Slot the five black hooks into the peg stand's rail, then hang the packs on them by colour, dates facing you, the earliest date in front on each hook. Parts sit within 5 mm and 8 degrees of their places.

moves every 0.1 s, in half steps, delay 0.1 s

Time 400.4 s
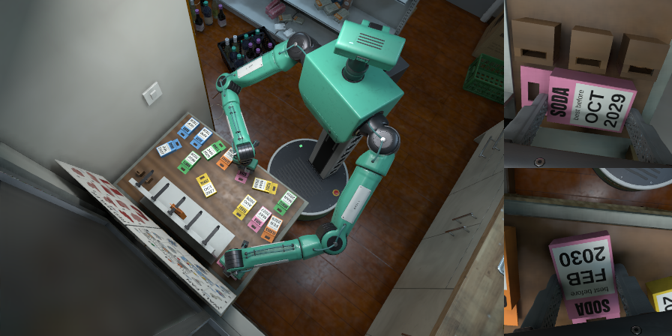C568 R495853388500600500592501460055e476805478 L479850269490599490576501435084e576788294

R476450494475504519500 L504442504503470499500
R452434493468506524500 L510418516503462499500
R432434492468508524500 L519410530503460499500
R419440492468508524500 L529422553503458499500e519488485
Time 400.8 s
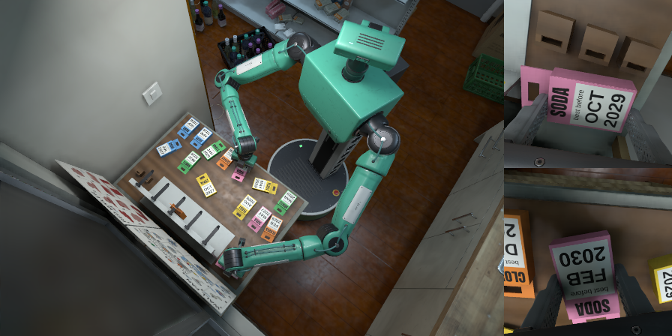C568 R489845386489598486590504457055e474803484 L480841270492599490586502449083e577785293

R412448491468506524500 L537444573503458499500e524500488
R408454491468506524500 L539468591504460497500e521514497
R406458490466506523500 L537482600504460497500
R404462490466506523500 L528492604503460499500
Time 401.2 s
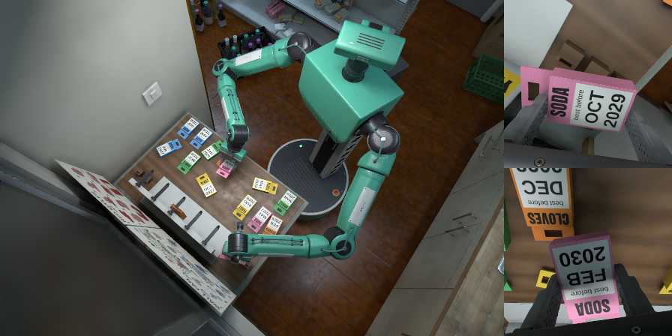C568 R471834384471589465587509451055e472798494 L487828283495599490597502477083e582785290

R405464488466506523500 L523498606501460498500
R403466487464506522500 L513502607501460498500e480530526
R403468487464504522500 L506504606501458498500e471506517
R403470487464504522500 L499506607501458498500e463488511
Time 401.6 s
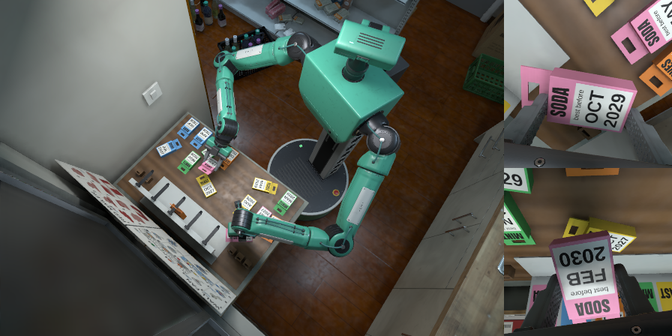C568 R451826382456573447583510445055e473796503 L492828304499599490600502505083e582792293

R404468485464504522500 L492508604501460498500e455482513
R405472483465504520500 L482512601501460498500e446490526
R406472482465504520500 L474514599501458498500e440508543
R407476480465504520500 L467520596498458499500e437522558
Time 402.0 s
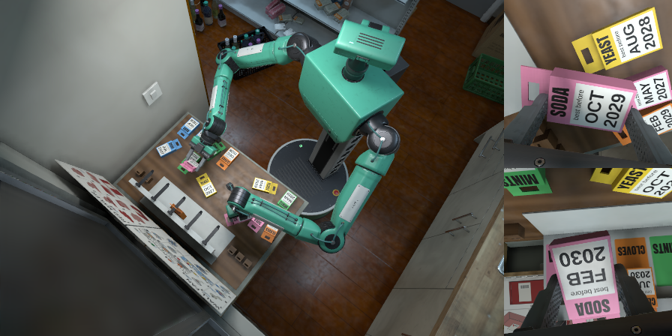C568 R431820379445550433580508441055e475798508 L490830326503599490594500534083e574789297

R407476475462504521500 L460526592498460499500e435526566
R407476471462502521500 L457532581498460499500
R414478465463502519500 L457538568498460499500
R432482466466502519500 L468542546498462499500
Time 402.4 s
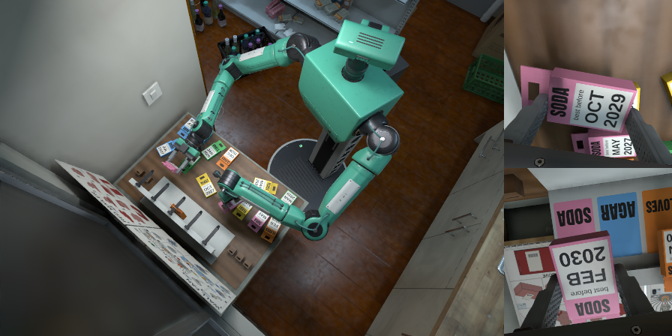C568 R411815374438523425578504437055e479806502 L482835344507599491580500560083e561794310

R455490468471502517500 L480540526497466501500
R481494479481500511500 L493526510497478501500
R498496490
hold
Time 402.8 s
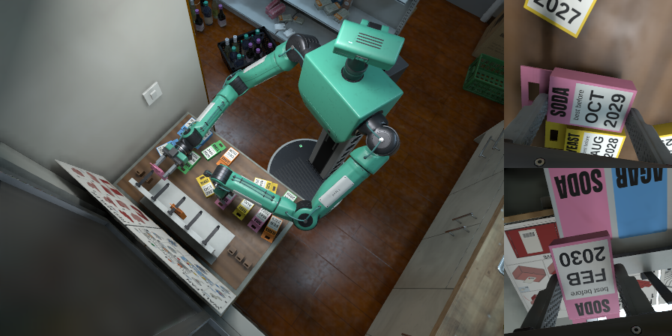C568 R399813368437501423577501437055e487817488 L476844351510599491564500577083e556798319

R503498499500502500500
hold
R503498499
hold
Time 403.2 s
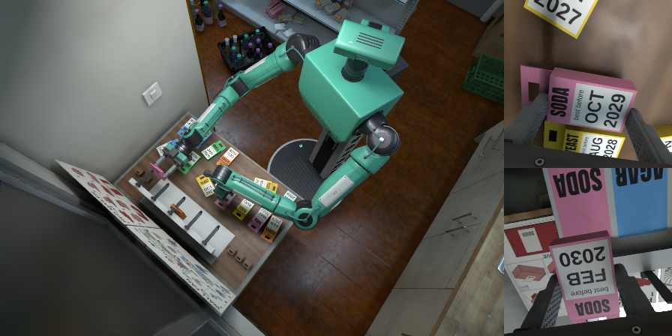C568 R399813368436500423577501436055e488818487 L476844351510599491563500577083e556798319

hold
R504496500 L503498499
R505496498 L504498497
hold
hold
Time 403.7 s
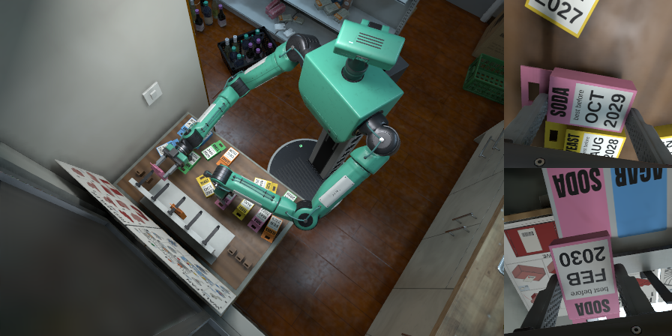C568 R400813368436500423577501436055e488818487 L477844351510599491563501577083e556798319

hold
R489498486 L504508500500498500500
R477498470497498501500 L504518502
R466498456 L502524501
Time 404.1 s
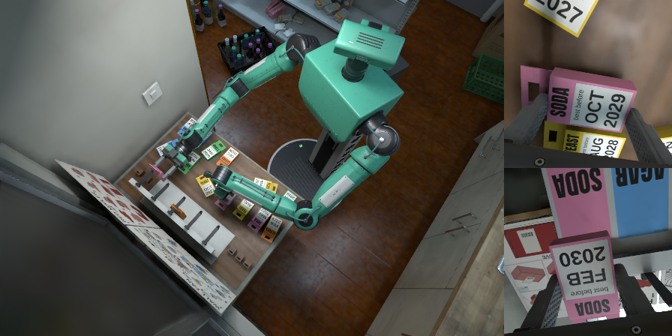C568 R398813366436500423577501436055e488818486 L477845351510599491563500578083e556799319

R463502450 L500522500499500502500
R464500452 L503516499
R472500459 L504510500
R484500474 L504506502
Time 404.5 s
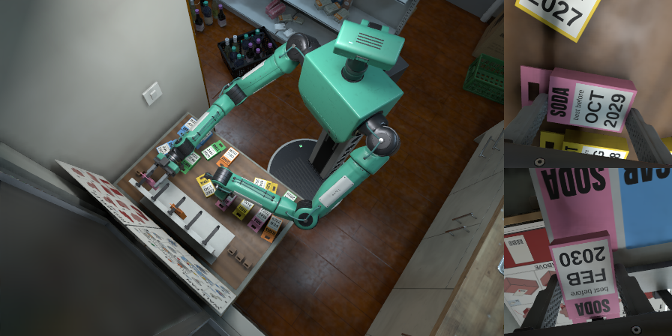C568 R390813357437499422578500437055e484815474 L477849351510599491563501578083e557801320

R495502488502500501515 L502504501500500500514
L502502501
hold
hold
